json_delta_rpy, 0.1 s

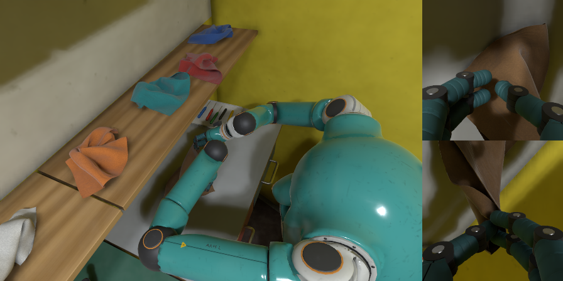R 500 -126 976, 75 1 -67, 47 70 54, 0, tips 0 -4 145, 12 6 147, -12 4 147. L 461 -7 896, 39 0 -92, 92 0 39, 3, tips 0 11 145, 12 -9 147, -12 -9 147. Base. Camera 141 428 1659, 34 -61 -71, -91 -42 -7

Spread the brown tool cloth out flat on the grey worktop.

{"right": {"position": {"x": -0.4, "y": -4.1, "z": -4.2}, "rotation": {"roll": 0.0, "pitch": 0.8, "yaw": 0.0}}, "left": {"position": {"x": -0.8, "y": -2.0, "z": -0.5}, "rotation": {"roll": 0.0, "pitch": 1.5, "yaw": 0.0}, "grip": 0.37, "thumb": {"thumb_x": 0.0, "thumb_y": 3.0, "thumb_z": -0.1}, "index": {"index_x": 0.0, "index_y": -5.2, "index_z": 0.1}, "middle": {"middle_x": 0.0, "middle_y": -2.0, "middle_z": -0.5}}}
